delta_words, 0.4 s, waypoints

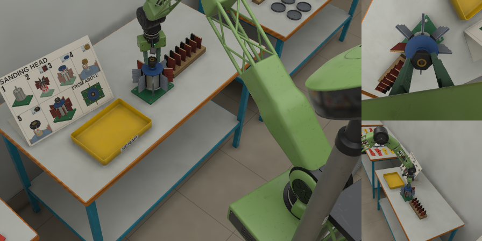R -85 1339 1491, 0 100 0, -93 0 -36, 42. Base. Camera 1506, 2 76 66, 100 -3 0

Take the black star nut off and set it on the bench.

R up 2 ccw 37 close 12 B500500500
